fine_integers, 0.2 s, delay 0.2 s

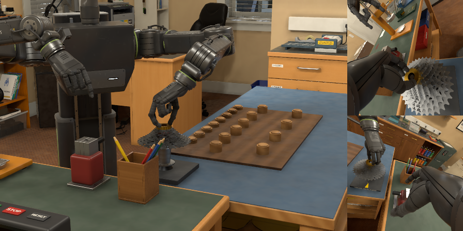R 511 -134 247, -12 27 -96, 92 39 0, 48, tips 12 -2 105, 12 80 105, 5 37 62, -8 34 55, -18 32 50. L 563 80 150, 1 -1 -100, 13 99 -1, 22, tips 20 -23 104, 19 -59 105, 3 -57 105, -8 -35 48, -18 -34 44. Base. Camera 1916 -416 557, -90 35 -26, 36 93 -1
51095,-13424,24663,-15944,-24001,-2399,4791,1242,-208,10481,1245,8018,10527,528,3668,6206,-793,3353,5529,-1765,3249,4978,56262,8030,15039,1997,31273,-126,2249,1985,-2319,10351,1879,-5940,10521,314,-5716,10453,-825,-3479,4813,-1815,-3387,4367,0,0,0

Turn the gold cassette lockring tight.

51046,-13458,24703,-15945,-24008,-2406,4795,1200,-180,10475,1239,7958,10524,529,3669,6215,-794,3354,5539,-1743,3253,4916,55862,7984,14561,5206,30994,-6,715,1579,-3976,9788,1843,-4879,10210,513,-5027,10146,-816,-3601,4656,-1799,-3435,4280,-17,0,2
